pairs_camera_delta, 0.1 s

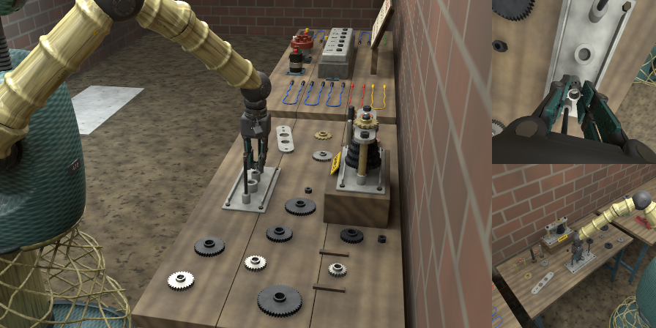R 30 -8 1617, 1 89 45, -97 -9 20, 23. Base. Camera 784, -3 -90 -44

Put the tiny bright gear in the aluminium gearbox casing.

position x=+0 y=+5 z=+1 rotation rx=+0.2 ry=+0.1 rz=+0.2 grip=-14 | base forward=+0 left=+0 turn_left=+0.0
